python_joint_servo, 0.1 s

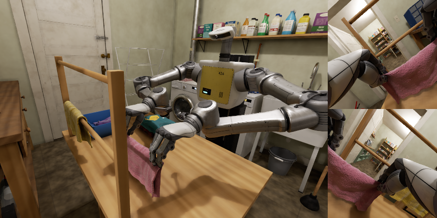R joints 71 31 -76 96 6 -74 91, 771 22 941, 52 3 -85, 85 5 52, 1, tips 17 40 135, 24 57 136, 6 58 136, -11 53 130. L joints 67 63 -81 107 5 -51 95, 773 218 943, 52 -4 -85, -85 7 -52, 1, tips 17 -39 134, 25 -56 135, 6 -58 135, -12 -53 130. Torso joints 635. Base. Camera 1026 521 1252, -63 -69 -34, -75 66 4
right.servo_j([1.239, 0.533, -1.328, 1.678, 0.106, -1.298, 1.585])
right.gripper.move(0.001)
right.move_thumb(0.017, 0.040, 0.135)
right.move_index(0.024, 0.057, 0.136)
right.move_middle(0.006, 0.058, 0.136)
right.move_ring(-0.011, 0.053, 0.130)
left.servo_j([1.171, 1.097, -1.411, 1.866, 0.093, -0.895, 1.662])
left.gripper.move(0.001)
left.move_thumb(0.017, -0.039, 0.134)
left.move_index(0.025, -0.056, 0.135)
left.move_middle(0.006, -0.058, 0.135)
left.move_ring(-0.012, -0.053, 0.130)
torso.move(0.635)
base.move(0.000, 0.000, 0.000)

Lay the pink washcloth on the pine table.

right.servo_j([1.206, 0.532, -1.349, 1.696, 0.038, -1.299, 1.615])
right.gripper.move(0.000)
right.move_thumb(0.019, 0.062, 0.127)
right.move_index(0.022, 0.044, 0.130)
right.move_middle(0.006, 0.051, 0.132)
left.servo_j([1.125, 1.097, -1.413, 1.880, 0.010, -0.905, 1.711])
left.gripper.move(0.000)
left.move_thumb(0.019, -0.059, 0.126)
left.move_index(0.023, -0.044, 0.130)
left.move_middle(0.006, -0.051, 0.132)
torso.move(0.634)
